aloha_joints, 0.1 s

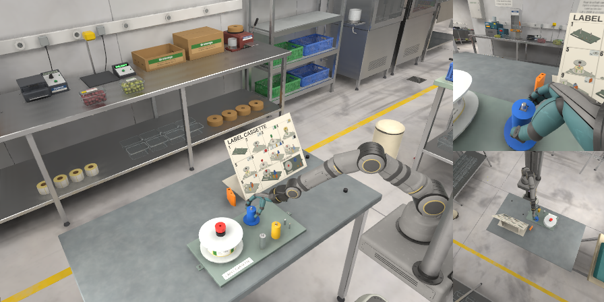R joints -41 50 -5 85 3 -5 56, 545 406 66, 5 63 -78, 100 -9 -1, 48, tips 13 9 105, 18 69 105, 3 70 105. Torso joints 582. Base. Camera -258 1069 1062, 69 -47 -55, -59 -81 -4
[-0.723, 0.865, -0.086, 1.477, 0.054, -0.092, 0.973, 0.60, 0.013, 0.009, 0.105, 0.018, 0.069, 0.105, 0.003, 0.070, 0.105, 0.582, 0.000, 0.000, 0.000]

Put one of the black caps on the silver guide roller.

[-0.691, 0.813, -0.062, 1.525, 0.035, -0.089, 0.963, 0.60, 0.013, 0.009, 0.105, 0.017, 0.069, 0.105, 0.003, 0.069, 0.105, 0.582, 0.000, 0.000, 0.000]
